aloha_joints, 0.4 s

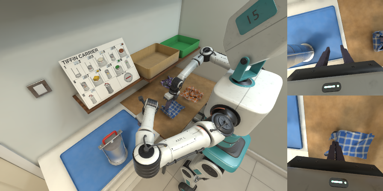R joints 94 12 -113 98 -96 57 94, 432 29 78, 12 16 -98, -9 -98 -17, 3. L joints 111 73 -120 128 -108 65 55, 435 302 156, 34 -3 -94, -7 -100 0, 46. Torso joints 389. Base. Camera 30 641 900, 54 -49 -69, -70 -71 -5
[1.930, 1.268, -2.102, 2.227, -1.894, 1.140, 0.963, 0.36, 1.642, 0.204, -1.980, 1.707, -1.679, 1.003, 1.640, 0.02, 0.389, 0.000, 0.000, 0.000]

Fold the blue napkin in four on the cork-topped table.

[1.933, 1.267, -2.100, 2.228, -1.890, 1.145, 0.964, 0.36, 1.686, 0.394, -2.000, 1.863, -1.692, 0.903, 1.591, 0.03, 0.388, 0.000, 0.000, 0.000]
